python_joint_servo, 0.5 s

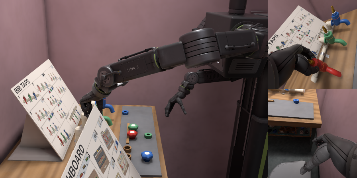R joints -54 3 10 136 24 -55 31, 207 -198 -24, -3 54 -84, 84 -44 -31, 81, tips 13 -10 103, 18 89 104, 3 90 105, -11 90 102, -24 88 86. L joints 96 40 -118 82 100 -30 -3, 612 169 140, -1 2 -100, -75 66 2, 23, tips 13 -20 104, 20 -56 105, 4 -56 105, -8 -34 49, -18 -34 44. Torso joints 758. Camera 573 1100 570, -10 -94 -33, -99 10 3
right.servo_j([-0.944, 0.045, 0.172, 2.374, 0.420, -0.957, 0.535])
right.gripper.move(0.081)
right.move_thumb(0.013, -0.010, 0.103)
right.move_index(0.018, 0.089, 0.104)
right.move_middle(0.003, 0.090, 0.105)
right.move_ring(-0.011, 0.090, 0.102)
right.move_little(-0.024, 0.088, 0.086)
left.servo_j([1.677, 0.697, -2.067, 1.434, 1.753, -0.532, -0.061])
left.gripper.move(0.023)
left.move_thumb(0.013, -0.020, 0.104)
left.move_index(0.020, -0.056, 0.105)
left.move_middle(0.004, -0.056, 0.105)
left.move_ring(-0.008, -0.034, 0.049)
left.move_little(-0.018, -0.034, 0.044)
torso.move(0.758)

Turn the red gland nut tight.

right.servo_j([-0.941, 0.044, 0.171, 2.373, 0.417, -0.960, 0.536])
left.servo_j([1.412, 0.411, -1.616, 0.668, 2.218, -1.382, -1.626])
left.gripper.move(0.008)
left.move_thumb(0.012, -0.043, 0.097)
left.move_index(0.018, -0.044, 0.102)
left.move_middle(0.005, -0.044, 0.101)
left.move_ring(-0.009, -0.036, 0.047)
left.move_little(-0.018, -0.035, 0.043)
